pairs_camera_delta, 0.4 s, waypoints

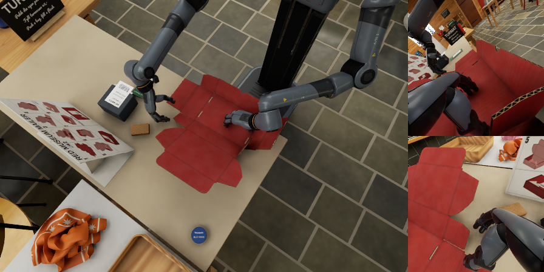R -151 -111 1083, 70 18 69, -36 92 12, 62, tips 16 8 123, 27 86 125, 6 86 125, -16 86 121. L 156 -49 1084, 2 35 94, 86 48 -20, 76, tips 18 3 123, 27 -90 125, 6 -91 124, -17 -93 121. Base. Camera 1821, -4 -35 -93

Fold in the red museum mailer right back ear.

R: position x=+45 y=+1 z=+7 rotation rx=-1.1 ry=+3.2 rz=-0.3 grip=+1 thumb thumb_x=+0 thumb_y=+0 thumb_z=+0 index index_x=+0 index_y=-1 index_z=+0 middle middle_x=+0 middle_y=+0 middle_z=+0 ring ring_x=+0 ring_y=+0 ring_z=+0 | L: position x=+3 y=+3 z=+12 rotation rx=+0.2 ry=+1.0 rz=+0.0 grip=-2 thumb thumb_x=-1 thumb_y=-4 thumb_z=+1 index index_x=+0 index_y=-2 index_z=+0 middle middle_x=+0 middle_y=-1 middle_z=+0 ring ring_x=+0 ring_y=+0 ring_z=+0 | base forward=+0 left=+0 turn_left=+0.0
